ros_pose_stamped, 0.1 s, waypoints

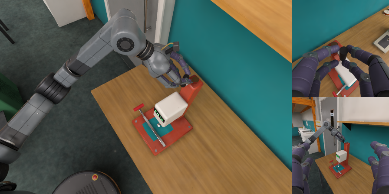R 414 -301 1452, 62 78 -7, 78 -62 5, 151, tips 22 -87 176, 22 87 176, -22 87 176, -22 -87 176. L 796 123 1308, 58 -46 -67, -63 -78 -1, 15, tips 22 23 179, 22 -11 176, -22 -13 177, -22 13 177. Camera 473 -88 1845, 27 36 -89, 83 -56 3
right_pose: {position: {x: 0.4136, y: -0.3009, z: 1.4517}, orientation: {x: -0.651, y: -0.331, z: -0.623, w: 0.281}}
right_gripper: {position: 0.1513}
right_thumb: {thumb_x: 0.0221, thumb_y: -0.0874, thumb_z: 0.1760}
right_index: {index_x: 0.0221, index_y: 0.0872, index_z: 0.1761}
right_middle: {middle_x: -0.0221, middle_y: 0.0872, middle_z: 0.1761}
right_ring: {ring_x: -0.0221, ring_y: -0.0872, ring_z: 0.1761}
left_pose: {position: {x: 0.7956, y: 0.1231, z: 1.3079}, orientation: {x: 0.861, y: -0.307, z: 0.384, w: 0.133}}
left_gripper: {position: 0.0151}
left_thumb: {thumb_x: 0.0223, thumb_y: 0.0230, thumb_z: 0.1789}
left_index: {index_x: 0.0221, index_y: -0.0112, index_z: 0.1762}
left_middle: {middle_x: -0.0221, middle_y: -0.0134, middle_z: 0.1768}
left_ring: {ring_x: -0.0221, ring_y: 0.0130, ring_z: 0.1768}

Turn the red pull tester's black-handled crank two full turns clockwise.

right_pose: {position: {x: 0.4172, y: -0.2978, z: 1.4512}, orientation: {x: -0.652, y: -0.330, z: -0.622, w: 0.281}}
left_pose: {position: {x: 0.8257, y: 0.1553, z: 1.3058}, orientation: {x: 0.863, y: -0.300, z: 0.384, w: 0.131}}
left_gripper: {position: 0.0001}
left_thumb: {thumb_x: 0.0222, thumb_y: 0.0069, thumb_z: 0.1742}
left_index: {index_x: 0.0221, index_y: -0.0125, index_z: 0.1764}
left_middle: {middle_x: -0.0221, middle_y: -0.0134, middle_z: 0.1769}
left_ring: {ring_x: -0.0221, ring_y: 0.0132, ring_z: 0.1772}
